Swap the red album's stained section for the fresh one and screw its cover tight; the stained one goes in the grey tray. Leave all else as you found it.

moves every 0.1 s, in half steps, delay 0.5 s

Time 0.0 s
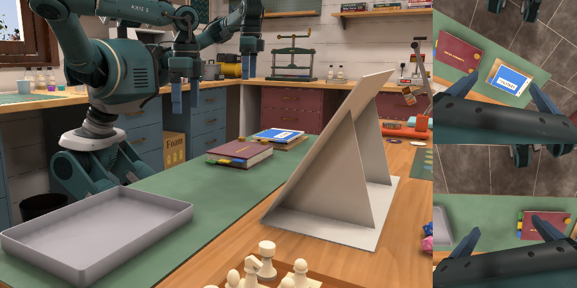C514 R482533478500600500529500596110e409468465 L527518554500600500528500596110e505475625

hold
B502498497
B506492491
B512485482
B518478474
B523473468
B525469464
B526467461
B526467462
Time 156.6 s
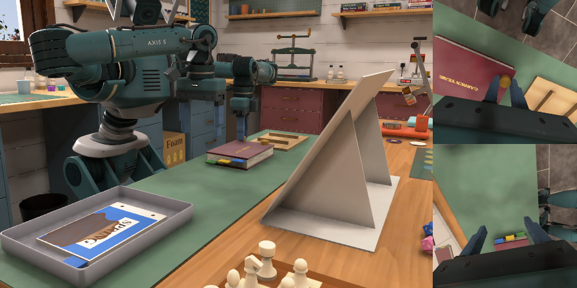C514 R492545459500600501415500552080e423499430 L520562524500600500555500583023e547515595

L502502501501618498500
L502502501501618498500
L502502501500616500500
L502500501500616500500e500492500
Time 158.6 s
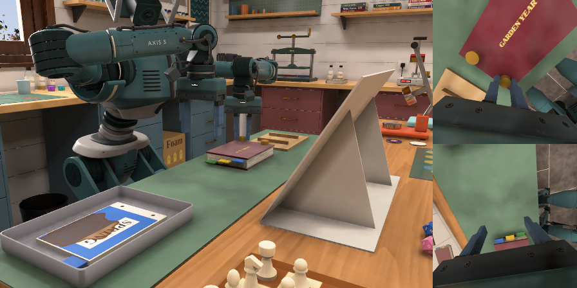C514 R492545459500600501415500552080e423499430 L520562524500600500401500515023e547513595

L500500500500384500500
L500502500500382500500e499498497
L500502500500384500500
L500500500500384500500
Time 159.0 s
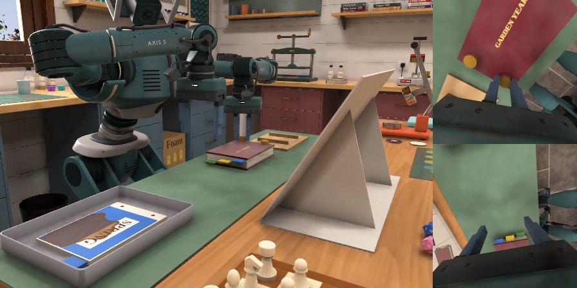C514 R492545459500600501415500552080e423499430 L520562524500600500401500514023e547513595

L500500500498382499500
L500500500498382499500e501498503
L500500500500384500500
L500500500500384500500
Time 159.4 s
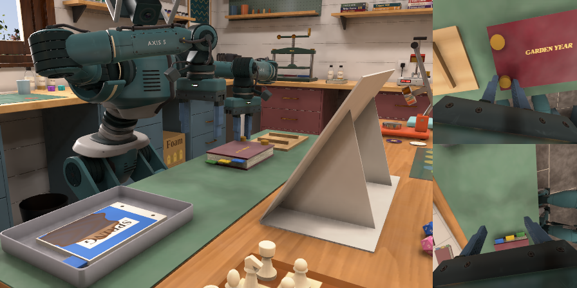C514 R492545459500600501415500552080e423499430 L520563524500600500426500433029e547513595

L500500500500384500500
L500500500500382500500e499498497
L501500498498382499500
L500500500498384499500
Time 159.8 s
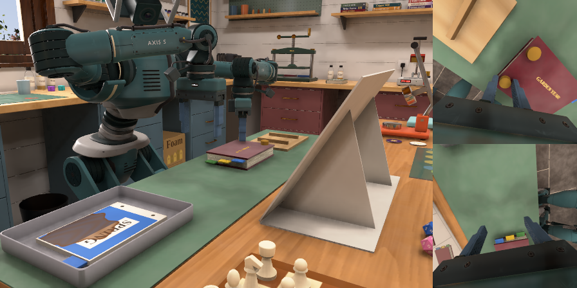C514 R492545459500600501415500552080e423499430 L520562524500600500506500400029e547514595

L500500500499384502500
L500500500499382502500e500498500
L500500500500382500500
L500498500500384500500
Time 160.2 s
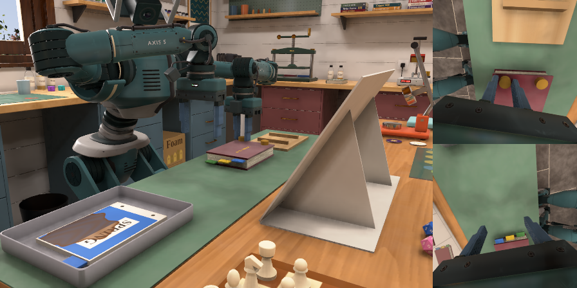C514 R492545459500600501415500552080e423499430 L520563524500600500581500442029e547514595

L500500500500384500500
L500500500500382500500
L500500500498382499500e501498503
L500500500498384499500
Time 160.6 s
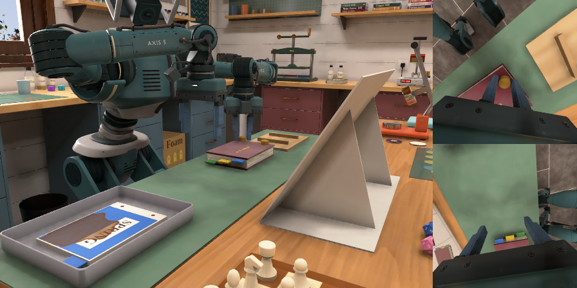C514 R492545459500600501415500552080e423499430 L520563524500600500596500527029e547515595

L500500500500384500500
L500502500499384502500
L500500500500382500500e499500497
L500500500500398500490
